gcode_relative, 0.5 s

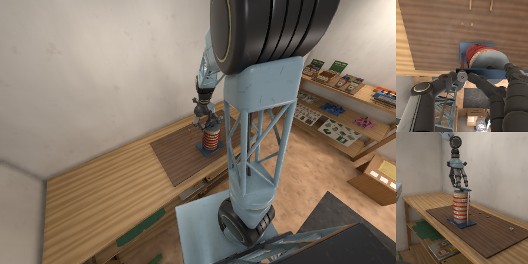R 567 -24 294, 0 0 -100, 29 -96 0, 19, tips 0 -22 175, 30 100 174, 0 21 177, -30 101 173. Head -17 48. Camera 16 180 884, 64 -20 -74, -29 -96 0

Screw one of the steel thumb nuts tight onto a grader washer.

G91 G1 X-0.1 Y0.3 Z0.0 A-0.1 B0.0 C-18.9 S4.2
M100 (index) 0.0 -3.3 0.8
M100 (ring) 0.0 -1.3 0.5
